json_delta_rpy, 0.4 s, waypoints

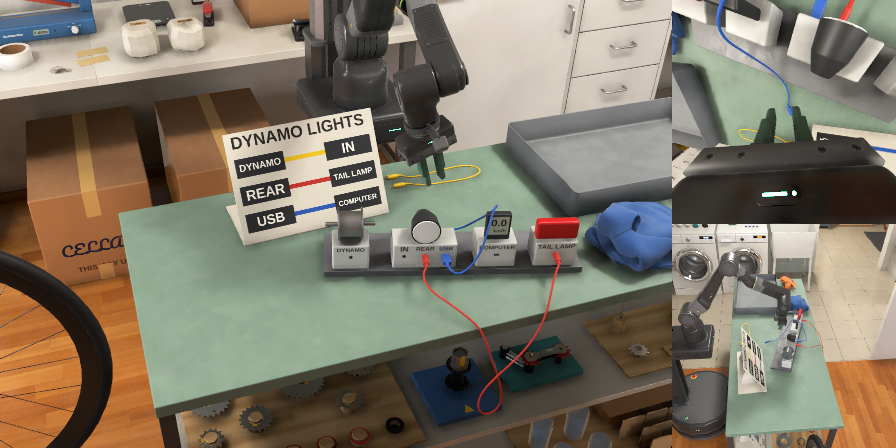R 612 -39 165, -6 27 -96, 9 -96 -27, 23. Base. Camera 1861 -657 1041, -77 25 -59, 32 95 -1

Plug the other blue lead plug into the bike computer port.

{"arm": {"position": {"x": -70.7, "y": 14.4, "z": -50.8}, "rotation": {"roll": 8.2, "pitch": -0.9, "yaw": 11.7}, "grip": 0.09}, "base": {"forward": -0.2, "left": 0.0, "turn_left": 0.0}}
